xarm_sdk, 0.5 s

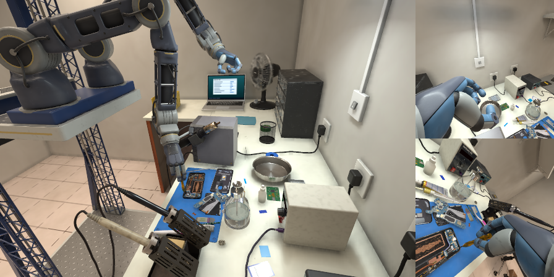R 585 -110 95, 5 -6 -100, 46 -89 7, 0, tips 16 35 103, 21 49 104, 4 47 104, -9 32 49. L 723 155 388, 0 -71 -71, -100 0 0, 13, tips 15 -21 90, 14 -58 91, 5 -37 62, -9 -34 55. Camera 813 -630 516, -21 87 -45, 98 20 -6
right.set_servo_cartesian([585.1, -110.4, 95.4, 175.9, -0.8, 27.4])
right.set_gripper_position(5)
right.move_thumb(16.0, 34.7, 102.8)
right.move_index(20.5, 48.6, 104.5)
right.move_middle(4.4, 46.8, 103.7)
right.move_ring(-8.5, 31.7, 49.1)
left.set_servo_cartesian([722.8, 155.0, 388.1, -179.7, -45.0, -90.2])
left.set_gripper_position(142)
left.move_thumb(14.5, -21.1, 90.2)
left.move_index(14.2, -57.7, 91.4)
left.move_middle(5.4, -36.7, 62.2)
left.move_ring(-8.6, -33.8, 55.0)

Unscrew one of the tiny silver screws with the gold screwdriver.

right.set_servo_cartesian([585.1, -113.1, 94.6, 176.1, -0.9, 78.7])
right.set_gripper_position(0)
right.move_thumb(13.4, 44.1, 98.8)
right.move_index(18.7, 42.5, 101.7)
right.move_middle(4.5, 42.4, 101.6)
right.move_ring(-8.6, 31.7, 49.7)
left.set_servo_cartesian([723.1, 154.4, 388.5, -179.7, -44.9, -90.2])
left.set_gripper_position(146)
left.move_index(14.1, -57.5, 91.3)
left.move_middle(5.4, -36.2, 62.5)
left.move_ring(-8.6, -33.8, 55.1)
